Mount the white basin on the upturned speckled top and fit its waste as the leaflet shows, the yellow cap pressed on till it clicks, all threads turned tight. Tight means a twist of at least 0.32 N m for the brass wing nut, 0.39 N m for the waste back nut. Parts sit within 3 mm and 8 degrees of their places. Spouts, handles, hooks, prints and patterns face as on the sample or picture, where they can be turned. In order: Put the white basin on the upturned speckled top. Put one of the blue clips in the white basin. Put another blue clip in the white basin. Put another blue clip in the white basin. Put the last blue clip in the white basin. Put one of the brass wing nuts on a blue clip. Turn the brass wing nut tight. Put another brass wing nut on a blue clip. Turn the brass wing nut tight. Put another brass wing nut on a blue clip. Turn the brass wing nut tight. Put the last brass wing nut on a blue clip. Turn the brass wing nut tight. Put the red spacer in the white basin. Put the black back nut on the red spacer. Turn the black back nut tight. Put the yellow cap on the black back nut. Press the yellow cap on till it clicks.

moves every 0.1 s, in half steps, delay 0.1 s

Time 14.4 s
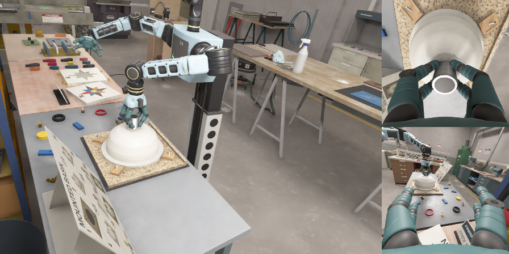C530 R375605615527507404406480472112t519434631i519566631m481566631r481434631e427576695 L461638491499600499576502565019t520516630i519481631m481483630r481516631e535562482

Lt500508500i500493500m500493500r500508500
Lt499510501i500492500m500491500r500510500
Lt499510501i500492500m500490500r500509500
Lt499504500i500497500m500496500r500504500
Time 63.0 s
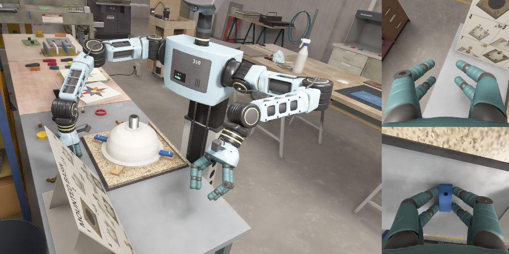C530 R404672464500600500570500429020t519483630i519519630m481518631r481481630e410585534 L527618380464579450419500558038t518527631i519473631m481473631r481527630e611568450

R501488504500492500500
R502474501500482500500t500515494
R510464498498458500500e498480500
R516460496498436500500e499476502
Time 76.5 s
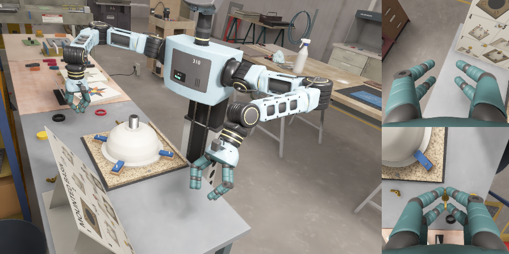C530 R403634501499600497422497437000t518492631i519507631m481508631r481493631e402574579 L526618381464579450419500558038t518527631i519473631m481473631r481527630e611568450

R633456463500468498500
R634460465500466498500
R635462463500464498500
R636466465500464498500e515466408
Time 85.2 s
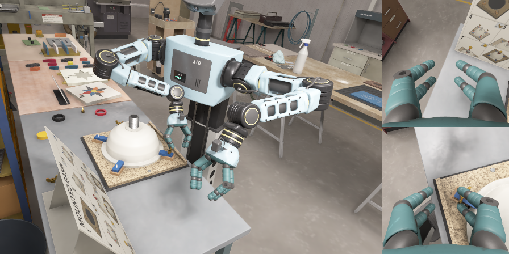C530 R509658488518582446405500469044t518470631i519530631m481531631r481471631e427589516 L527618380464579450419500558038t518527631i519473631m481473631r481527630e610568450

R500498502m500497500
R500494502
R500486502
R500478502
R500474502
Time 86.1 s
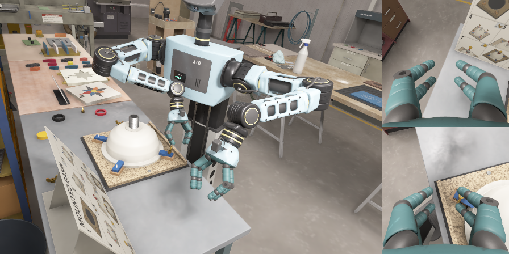C530 R509653488518582446405500469044t518470631i519530631m481528631r481471631e426586516 L527618380464579450419500558038t518527631i519473631m481473631r481527630e610568450

Rm500502500
hold
hold
R495500495518498508500
R489500488536498514500
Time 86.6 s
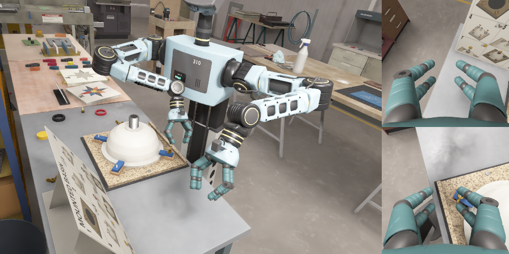C530 R509652488518582446405500469044t518470631i519530631m481529631r481471631e426585516 L527618380464579450419500558038t518527631i519473631m481473631r481527630e611568450

R476498479549500517500
R467496473551500514500
R462498472548500513500
R465506476547500513500
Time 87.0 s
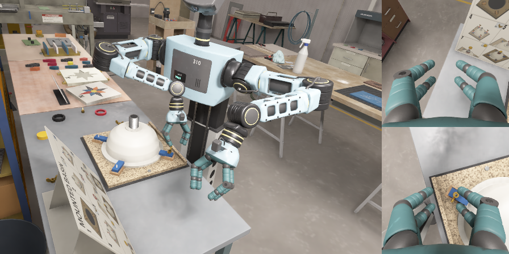C530 R505653485510593466405499469044t518470631i519530631m481529631r481471631e427580515 L527618380464579450419500558038t518527631i519473631m481473631r481527630e610568450

R475518483547500513500
R489528490545500514500
R497534497533500508500
R500532500518500506500
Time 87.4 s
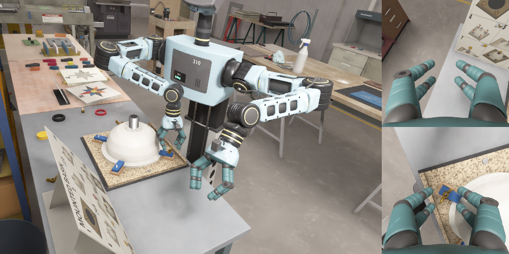C530 R500655482503600492405500469044t518470631i519530631m481530631r481471631e430579513 L526618381464579450419500558038t518527631i519473631m481473631r481527630e611568450

R499522502
hold
R499504504
hold
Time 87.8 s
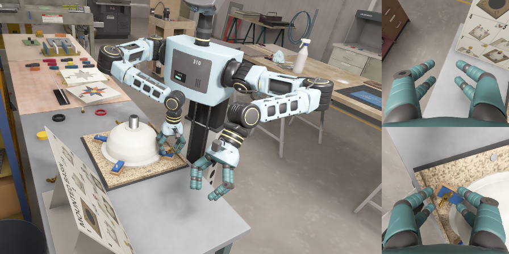C530 R500659482501600500405501469044t518470631i519530631m481530631r481471631e433582511 L527618380464579450419500558038t518527631i519473631m481473631r481527630e611568450

hold
hold
R500498502500536500500
R499498502500572500500
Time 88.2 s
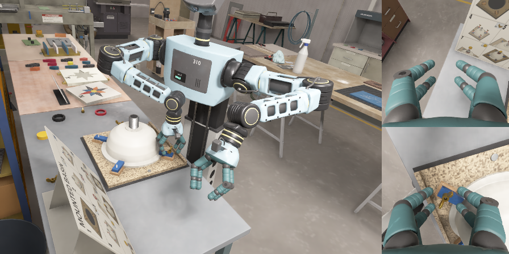C530 R500660482501600500405500469044t518470631i519530631m481530631r481471631e433582511 L527618380464579450419500558038t518527631i519473631m481473631r481527630e611568450

R499498502500600500500
R499500502500604500500
R500500502500578500500
hold
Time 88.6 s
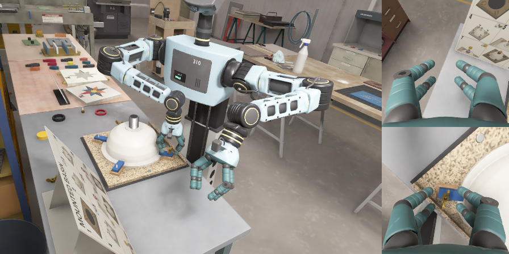C530 R500660482501600500401501514044t518470631i519530631m481530631r481471631e433583511 L527618380464579450419500558038t518527631i519473631m481473631r481527630e611568450

hold
hold
hold
hold
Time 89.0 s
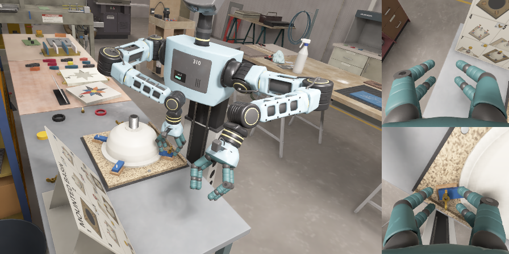C530 R501660482500600500405501533044t518470631i519530631m481530631r481471631e433584511 L527618380464579450419500558038t518527631i519473631m481473631r481527630e611568450

R497498505500502498500t500505500i500495500m500495500r500506500
R498498507
R498498507500504500500t500505500i500495500m500495500
Rt500505500i500495500m500495500r500506500
Rt500505500i500495500m500495500r500506500
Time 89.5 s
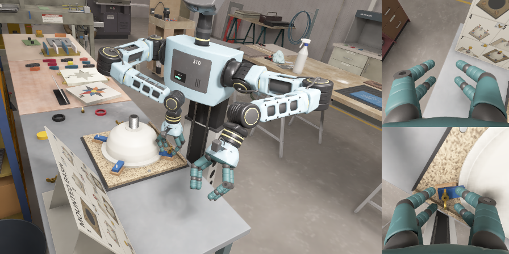C530 R500660482501600500406501534034t518475631i519525631m481525631r481476631e432584511 L527618380464579450419500558038t518527631i519473631m481473631r481527630e611568450

R500500502500502500500t500505500i500495500m500495500r500506500
Rt500505500i500495500m500495500r500506500
Rt500505500i500495500m500495500r500506500
R499498502t500505500i500495500m500495500r500506500
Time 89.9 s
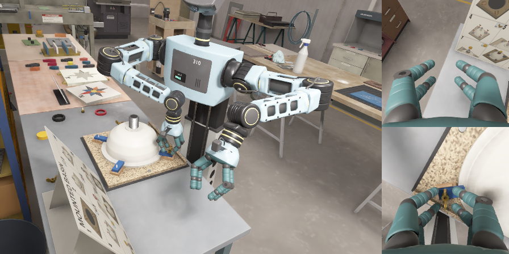C530 R500660482501600500406501535022t518481631i519520631m481519631r481483631e432584511 L527618380464579450419500558038t518527631i519473631m481473631r481527630e611568450

Rt500505500i500495500m500495500r500506500
Rt500505500i500495500m500495500r500506500
Rt500505500i500495500m500495500r500506500
R499500502500502500500t500505500i500495500m500495500r500506500
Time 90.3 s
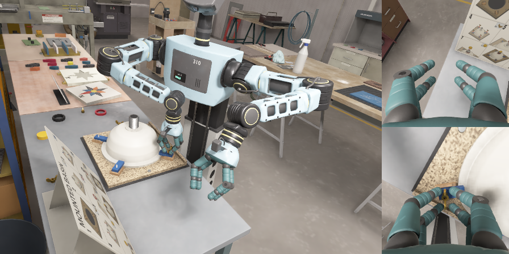C530 R500659482501600500406501535011t518487631i519514631m481514631r481490631e432584511 L527618380464579450419500558038t518527631i519473631m481473631r481527630e611568450

R499500502500506500500t500505500i500495500m500495500r500501500
R499500504500524500500t500505500i500495500m500495500
R499500504500548500500t501500500i500495500m500495500r500500499
R499500504500584500500i500495500m500500499
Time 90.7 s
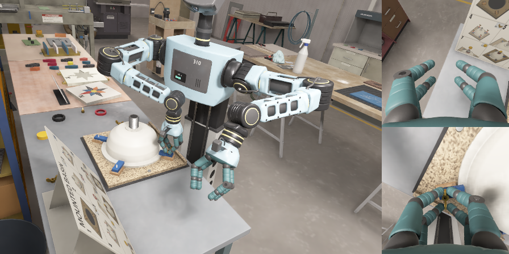C530 R500659482501600500409501542002t518492632i519509631m481509631r481491632e432584511 L527618380464579450419500558038t518527631i519473631m481473631r481527630e611568450

R499500502500612500500t500513493i500483491m500483491r500520490
R500500502500632500500t500525486i500469479m500469479r500535477e502506500
R500498502500640500500t500532478i500461466m500460466r500543464
R499498502500642500500r500541465
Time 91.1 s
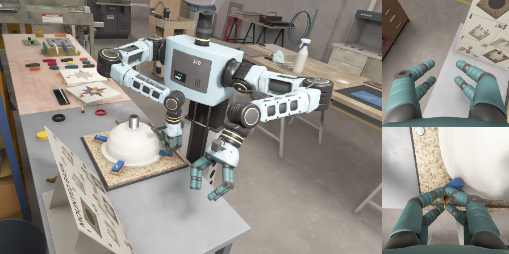C530 R500660482501600500450501587000t519492631i519506631m481508630r481494631e432585512 L527618380464579450419500558038t518527631i519473631m481473631r481527630e611568450

R499498504502642500500m500460466r500540466
R499498504502644500500t500529480
R499498504502644500500
R499498504500644500500
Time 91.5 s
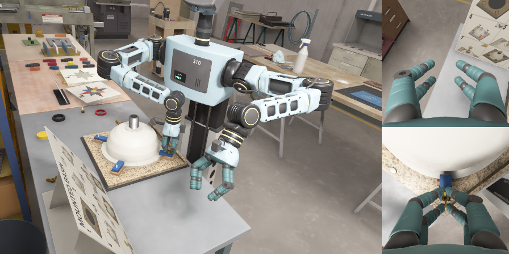C530 R500660482501600500528500596000t519493630i519506631m481507630r481494631e432587512 L527618380464579450419500558038t518527631i519473631m481473631r481527630e611568450

R499498504500644500500
R499498504500642500500
R499498504502638500500
R499496504502610500500
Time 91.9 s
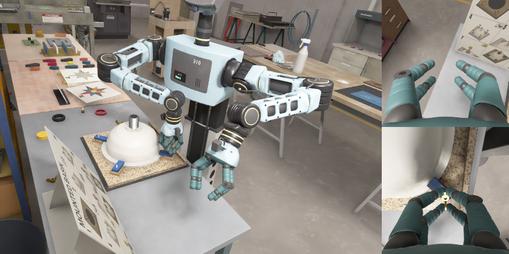C530 R500660482501600499589500546000t519493630i519506631m481507630r481494631e431591513 L527618380464579450419500558038t518527631i519473631m481473631r481527630e611568450

R499496504502580500500
R499496504500556500500
R499496504500546500500
R499496504500542500500i500461465
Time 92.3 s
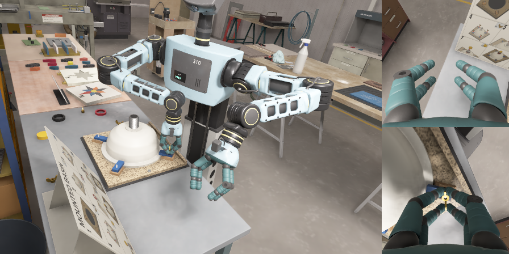C530 R500660482501600500600499500000t519493630i519506631m481507630r481494631e431594514 L527618380464579450419500558038t518527631i519473631m481473631r481527630e611568450

R503496505500538498500e502530508
R503496503500536498500e512606532
R499496504500528500500e515616537
hold
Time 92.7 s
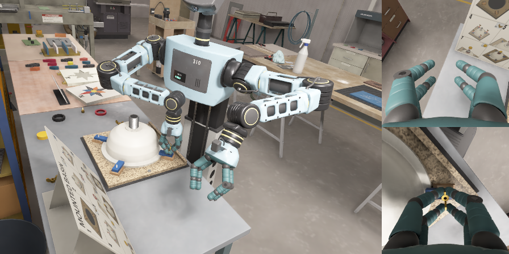C530 R500660482501600499598499479000t519493630i519506631m481507630r481494631e431599515 L526618380464579450419500559038t518527631i519473631m481473631r481527630e611568450

hold
R499496504500502500500
hold
hold
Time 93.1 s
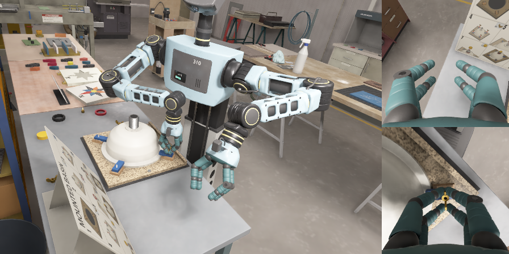C530 R500660482500600500596499473000t519493630i519506631m481507630r481494631e433610519 L527618380464579450419500558038t518527631i519473631m481473631r481527630e611568450

R499496504500496500500t500516492i500477486m500477487r500523487
R499496504500492500500t500499500i500499500m500499500r500499500
R499496504500478500500t500498500i500502500m500502500r500498500
R499498504500458500500t500496500i500504500m500504500r500496500
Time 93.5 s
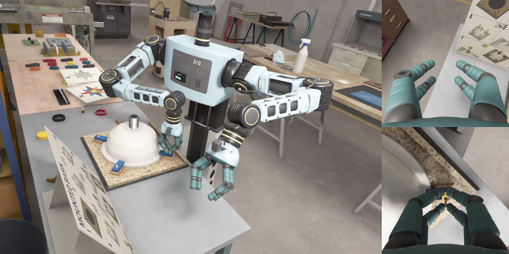C530 R500660482501600499597499475000t519492631i519508632m481509631r481492631e433610519 L527618380464579450419500558038t518527631i519473631m481473631r481527630e611568450

R499498504500424500500t500490500i500511499m500510499r500489499
R501500504500394500500t500483500i500519498m500518499r500480499
R500500502498374500500t500486500i500520498m500514500
R500500502498366500500t500492500i500511499r500490500
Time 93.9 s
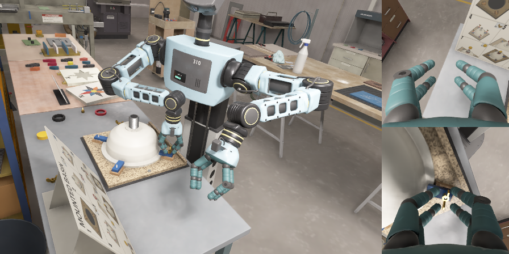C530 R500660482501600500598499519026t519479631i519521631m481520630r481480631e432607518 L526618381464579450419500558038t518527631i519473631m481473631r481527630e611568450

R499498502498362500500i500502500r500498500
R499498502500362500500i500498501
R500498502500362500500
R500498502498362500500
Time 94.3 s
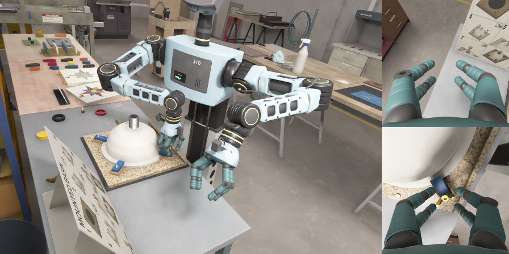C530 R500660482501600500557500582036t519475631i519527631m481525631r481474631e431602516 L527618380464579450419500558038t518527631i519473631m481473631r481527630e610568450

R500498502498362500500i500499500
R499500504498362500500
R499498502498362500500
R499500504498362500500
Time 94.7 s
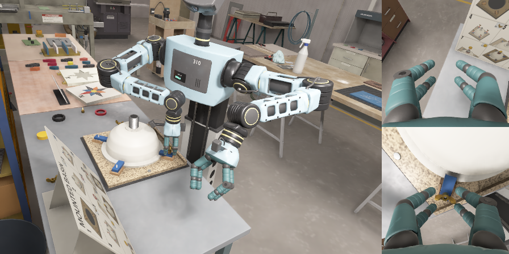C530 R500660482501600500483501598036t519475631i519526631m481526631r481474631e431597515 L527618380464579450419500558038t518527631i519473631m481473631r481527630e611568450

R499498502498362500500
R499500502500362500500
R499498502500362500500
R499498502498362500500
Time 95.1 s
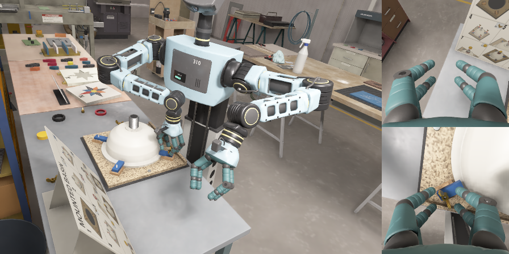C530 R500660482501600500418501558036t519475631i519526631m481526631r481474631e431593514 L527618380464579450419500558038t518527631i519473631m481473631r481527630e611568450

R501498504498362500500
R501500504498362500500
R500498502498362500500
R499500502500362500500
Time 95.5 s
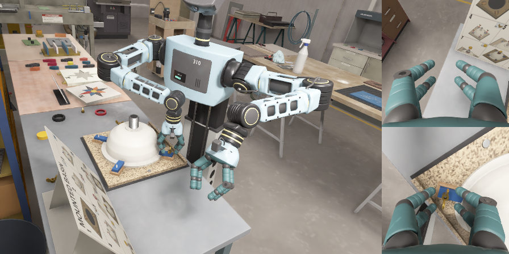C530 R500660482501600500401501483035t519475631i519526631m481526631r481474631e431590513 L527618380464579450419500558038t518527631i519473631m481473631r481527630e611568450

R499498502500362500500
R499498502500362500500
R499498502498362500500
R499500502498362500500
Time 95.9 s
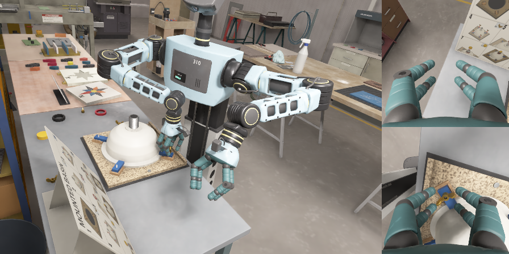C530 R500659482501600500442500419035t519475631i519526631m481526631r481474631e432587512 L527618380464579450419500558038t518527631i519473631m481473631r481527630e611568450

R499500504498362500500
R501500504500362500500
R500498502500362500500
R500498502500362500500
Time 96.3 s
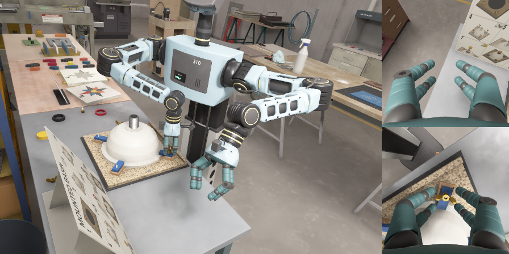C530 R500660482501600500516499401035t519475631i519526631m481526631r481474631e432584511 L527618380464579450419500558038t518527631i519473631m481473631r481527630e611568450

R499500502498362500500
R499500502498368500500
R499500502498404500500
R500498502500446500500
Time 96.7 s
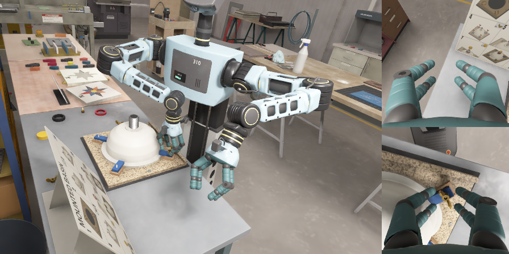C530 R500660482501600499580499440035t519475631i519526631m481526631r481474631e432582511 L527618380464579450419500558038t518527631i519473631m481473631r481527630e611568450

hold
hold
hold
R499500504
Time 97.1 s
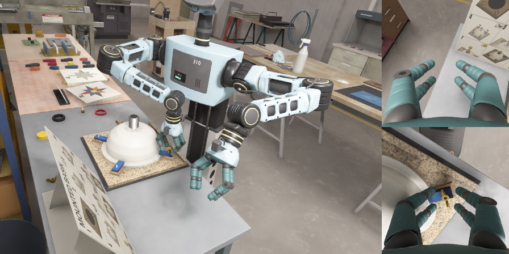C530 R500659482501600500588499453035t519475631i519526631m481526631r481474631e433582511 L527618380464579450419500558038t518527631i519473631m481473631r481527630e611568450

Rt500511500i500489500m500489500r500511500
R499500504500502500500
R499500502500504500500t500511500i500488500m500489500r500511500
R500500502500508500500t500502499i500496499m500496499r500504499
R500500502500518500500t500512495i500481492m500481492r500518492
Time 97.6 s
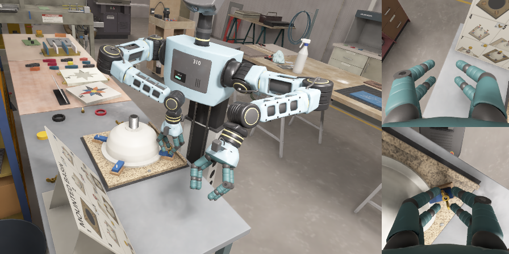C530 R500660482501600500588499452016t519485631i519517631m481516631r481484631e432582511 L527618380464579450419500558038t518527631i519473631m481473631r481527630e611568450

R500500502500532500500t500522488i500468480m500467480r500532480
R499500502500560500500t500528483i500462471m500461471r500538471
R499498504500596500500t500522487i500469476m500468476r500531477
R499496504500624500500
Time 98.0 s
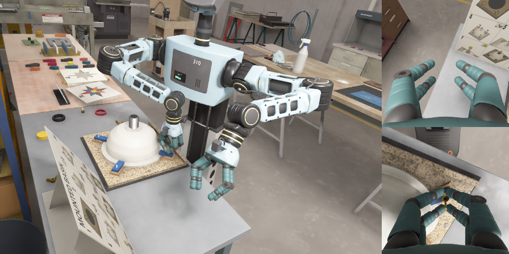C530 R500660482501600500579499438000t519492627i519506627m481508628r481494627e433583511 L527618380464579450419500558038t518527631i519473631m481473631r481527630e611568450

R499496502500638500500t500520488
R499496502500644500500r500530477
R499496504500646500500
R499496504500648498500
